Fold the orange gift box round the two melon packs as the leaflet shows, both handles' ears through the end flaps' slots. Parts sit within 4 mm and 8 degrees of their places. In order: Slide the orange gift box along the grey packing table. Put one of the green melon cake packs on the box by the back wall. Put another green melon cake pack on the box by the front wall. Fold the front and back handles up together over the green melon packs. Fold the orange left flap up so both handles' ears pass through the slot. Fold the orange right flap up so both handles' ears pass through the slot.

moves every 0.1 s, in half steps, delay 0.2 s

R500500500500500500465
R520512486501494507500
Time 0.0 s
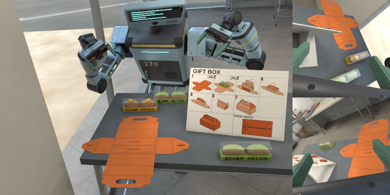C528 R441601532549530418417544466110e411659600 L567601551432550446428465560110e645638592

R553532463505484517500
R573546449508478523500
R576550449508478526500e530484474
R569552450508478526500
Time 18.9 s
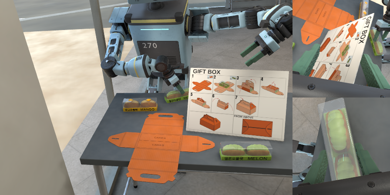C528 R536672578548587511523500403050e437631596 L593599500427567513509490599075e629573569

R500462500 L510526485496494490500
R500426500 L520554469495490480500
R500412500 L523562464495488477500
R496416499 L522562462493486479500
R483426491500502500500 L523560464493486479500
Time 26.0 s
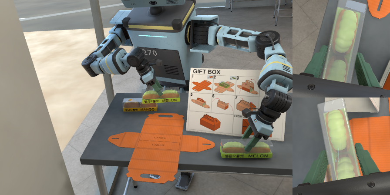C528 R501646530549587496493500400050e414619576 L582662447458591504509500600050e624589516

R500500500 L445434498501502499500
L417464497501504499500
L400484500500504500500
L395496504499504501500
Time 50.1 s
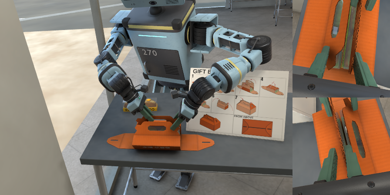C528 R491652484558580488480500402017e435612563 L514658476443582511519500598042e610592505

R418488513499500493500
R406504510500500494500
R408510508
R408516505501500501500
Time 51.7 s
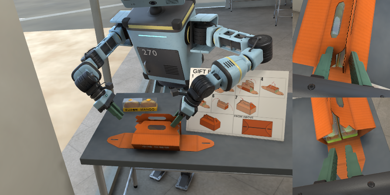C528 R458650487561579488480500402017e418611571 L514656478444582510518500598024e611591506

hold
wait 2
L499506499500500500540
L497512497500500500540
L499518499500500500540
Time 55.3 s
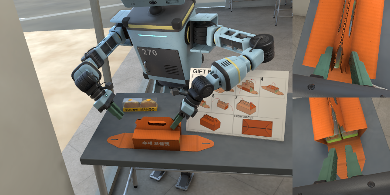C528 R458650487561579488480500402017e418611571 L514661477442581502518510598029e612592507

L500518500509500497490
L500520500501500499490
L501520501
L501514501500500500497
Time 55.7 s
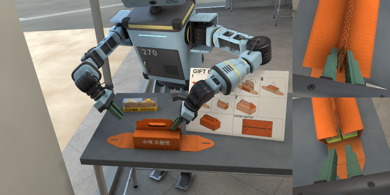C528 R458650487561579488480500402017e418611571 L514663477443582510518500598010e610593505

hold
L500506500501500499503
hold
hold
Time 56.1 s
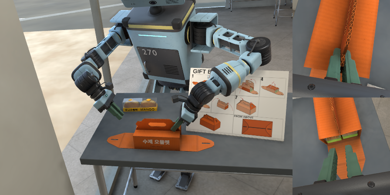C528 R458650487561579488480500402017e418611571 L514664477443582510517500598007e610594505

hold
L500500500500500500500
hold
hold
hold
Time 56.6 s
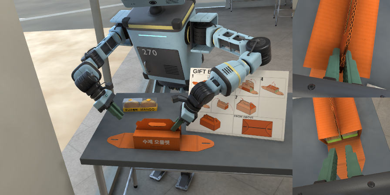C528 R458650487561579488480500402017e418611571 L514664477443582510517500598008e610594505

hold
L500500500501500499495
L500498500
hold
hold
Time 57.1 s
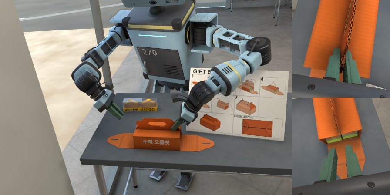C528 R458650487561579488480500402017e418611571 L514663477444582510517500598008e610593505

hold
hold
hold
hold
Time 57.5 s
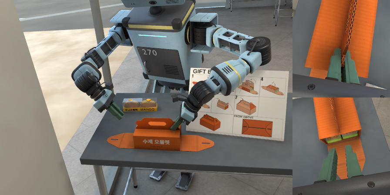C528 R458650487561579488480500402017e418611571 L514663477444582510517500598004e610593505

R462526506501500504500
R426550513501498510500
R411558517503498511500
R412556515501498513500 L501502499
R412558515503498514500 L504500499500500506500
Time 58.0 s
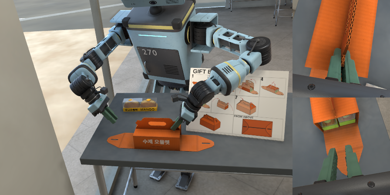C528 R445659490556582489481500402017e415612573 L514663477444582510517500598004e610593505

R421560513504498513500 L509500497501500513500
R459572506503500511500 L511500497504500516500
R503582500501500510500 L511500497504500516500
R537558492500500503500 L509502497
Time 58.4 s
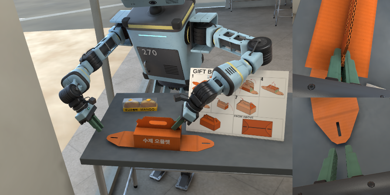C528 R430673493549587491482500402017e417614572 L515662477438577511518500598004e612595507

R553516488497500494500 L504502499500500503500
R544490491497500489500
R528474495497500483500 L501504499
R530454493496500482500 L496504501500500494500
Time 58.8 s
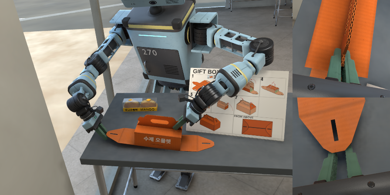C528 R438679491551586491482500402017e421617571 L516662477435575512518500598004e614596508

R540442492497500483500 L490506501499500490500
R557434490497500483500 L487506501497500486500
R571434487497500486500 L490506501499500487500
R579446487499500490500 L493506501499500493500
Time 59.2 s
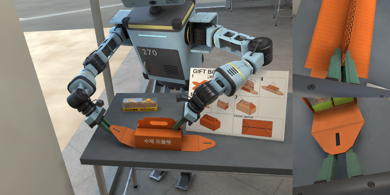C528 R447667489562578488482500402017e419616572 L515663477441580511517500598004e611594506

R589464486499500493500 L493506501
R579486487
R560496490 L496504501500500497500
R530498493
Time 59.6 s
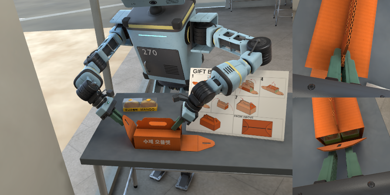C528 R464658486566574488481500402017e422616570 L514663477443581510517500598004e610594506

hold
hold
R500500500
R500500500
R504500499
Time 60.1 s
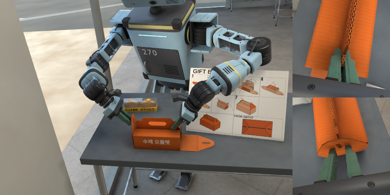C528 R468658485566574487481500402017e424616569 L514663477443581510517500598004e610594506

R513502499
R520502498
R524506496
R526508495
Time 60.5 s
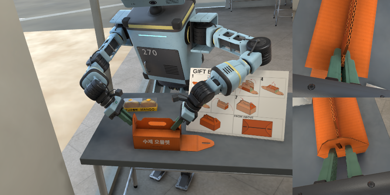C528 R470658485566574487481500402017e425616569 L514663477443582510517500598004e610594506

R526512495
R521510496
hold
R507504499 L499504501
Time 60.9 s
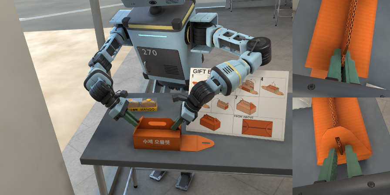C528 R475659484565575487481500402017e428616568 L514663477443582510517500599004e610594506

R503502500
R500500500
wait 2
Le493494496
Le492482494
Le492476494
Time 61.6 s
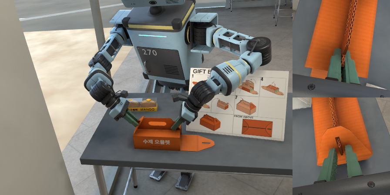C528 R475659484566574487481500402017e428616568 L514663477443582510517500599004e610593506

Le487476493
Le487476493
hold
Le493490496
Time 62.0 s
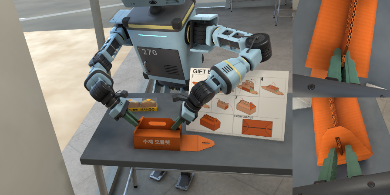C528 R475659484566574487481500402017e428616568 L514663477443582510517500599004e608588504

hold
hold
R500502500500500500484 L500504500500500497512
hold
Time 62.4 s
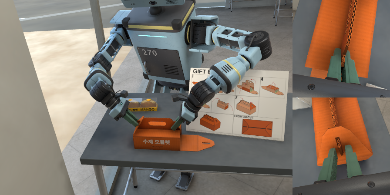C528 R475659484566574487481500402017e428617568 L514663477443582510517500599004e608587504

hold
L500504500
hold
R494502503 L509488497501502501500
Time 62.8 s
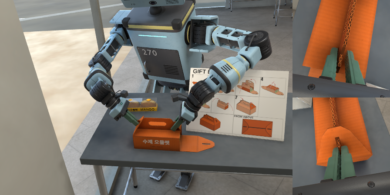C528 R475659484566574487481500402003e428617568 L514663477444582510517500599015e608587504

R486502505500504500500 L523462492500504503500
R479502510500506500500 L533446485500506506500
R477502511500506500500 L538448485501506504500
R477502508500506500500 L546462481501506504500
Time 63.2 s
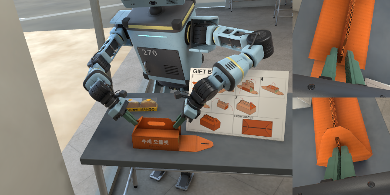C528 R473659486565574486479500402003e424618570 L519656476442581512520500598016e612586507

R477502508500506500500 L551478478501506504500
R483502505 L541492482
R491502503 L517498492501502501500
L501500499500502500500
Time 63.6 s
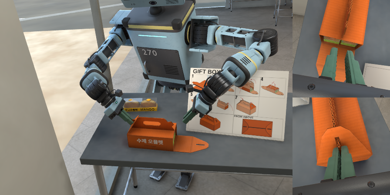C528 R468659487565574483475500403003e420619573 L529650472440579514523500597016e619587511

hold
hold
hold
L536524491499500496500
L572546483499500490500e517506514
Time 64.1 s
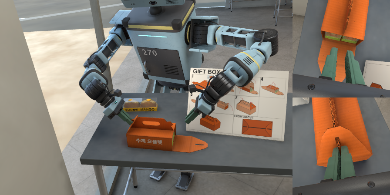C528 R468659487565574483475500403003e420619573 L529650472441579515524500597016e618587511

Re501502501 L587554480497500489500
L584552480496500487500e518508516
R496500501499500493500 L585556482497500486500e514508512
R489500503496500487500 L577552479497502489500
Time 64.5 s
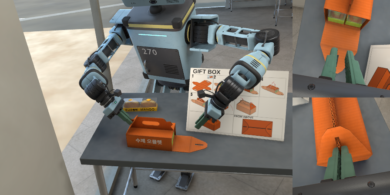C528 R468659487565574483475500403003e420619573 L544660468446583514524500597016e623589515

R486500503496500484500 L541574491497500489500
R486500503496500484500 L497580500497500491500
L464556509499500499500
L449520513500500506500
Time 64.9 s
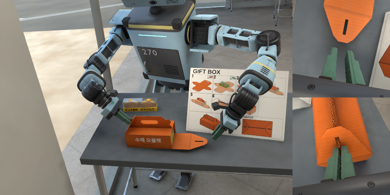C528 R466659488571568482475500403003e418622575 L556674465453588512525500597016e621592513

L456490512503500511500
L469474508504500516500
R504500499500500506500 L470456507504500518500
R511502497503500511500 L464442509505500517500
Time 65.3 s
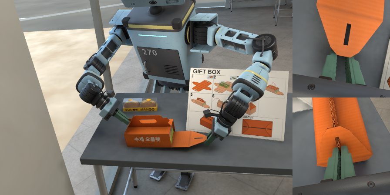C528 R465659488573566481475500403003e418622575 L547677467449585513525500597016e619593512

R516502496503500514500 L446432513504500516500e500484500
R513502496504500513500 L430432517503500514500e494482494
R509502497503500509500 L420446518504500510500e483486486
L418468521503500506500e469490477
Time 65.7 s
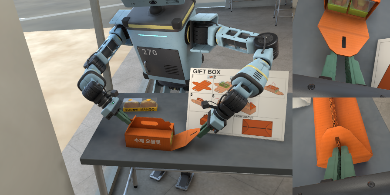C528 R467659487567572482475500403003e420619573 L537664470438577515525501597016e620590512

L423484521
L440496516501500501500
L470500509
hold
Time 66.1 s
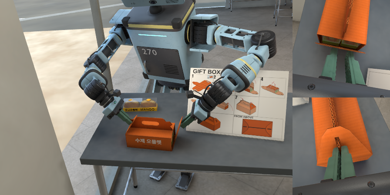C528 R468659487565574483475500403003e420619573 L521657474436575516525500597016e613588508

hold
hold
L492500500
R501502501 L483502503
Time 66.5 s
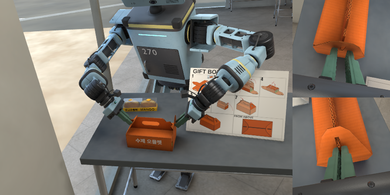C528 R468659487565574483475500403003e420619573 L519657475435574517525500597016e613588507

L477504505
R501502501 L474506508
L474510508
L476512507
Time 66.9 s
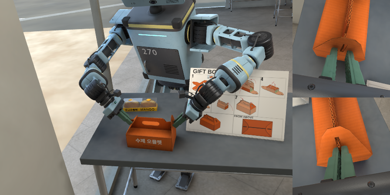C528 R468659487565574483475500403003e420619573 L515657476435574517525500597016e610588506

L484508504
L496502501
L516488496
L531474492
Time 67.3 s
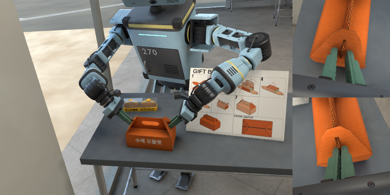C528 R467659488565574483474500403003e420619573 L512658476435574516524500597016e608589505

L527478493
L513492499
hold
hold
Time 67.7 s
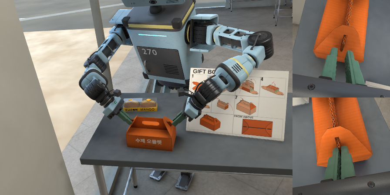C528 R468659488565574483475500403003e420619573 L516655476435574517525500597016e612588507

R500502500500500500519 L499502499500500500506
hold
L500500500
hold
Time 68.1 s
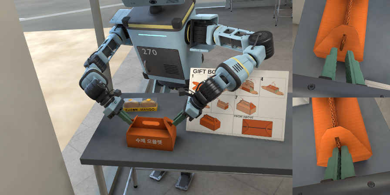C528 R468659488565574483475500403015e420619573 L516655475435574517525500597022e612588507

R497492500500500503500 L504494499
R487462507501500507500 L518472496500500497500
R477432514504502513500 L535444494499500496500
R480420528504502516500 L544432494497500494500
